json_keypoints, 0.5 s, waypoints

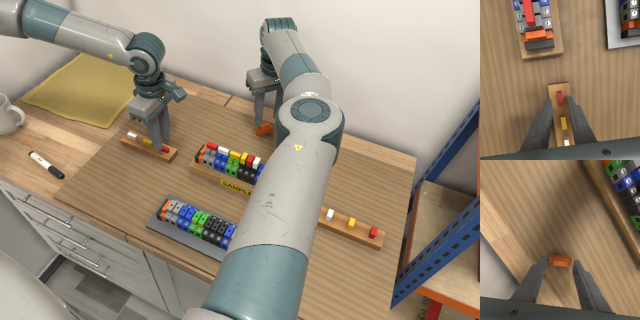R 787 1 79, 1 0 -100, -80 60 -1, 48. L 570 207 75, 0 1 -100, -100 -8 0, 28. Base. Camera 120 -258 748, 57 29 -77, 49 -87 4
{"right": {"points": [786.5, 1.2, 199.4, 814.2, -19.7, 79.7, 760.0, 21.0, 79.2]}, "left": {"points": [570.7, 206.6, 194.9, 546.4, 205.5, 75.0, 594.0, 209.1, 74.8]}, "base": [0.0, 0.0, 0.000]}

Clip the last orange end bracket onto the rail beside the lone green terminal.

{"right": {"points": [785.5, -1.4, 198.8, 813.2, -22.3, 79.1, 759.0, 18.4, 78.6]}, "left": {"points": [570.1, 203.8, 194.8, 545.9, 202.7, 74.9, 593.5, 206.4, 74.7]}, "base": [0.1, 0.0, 0.000]}
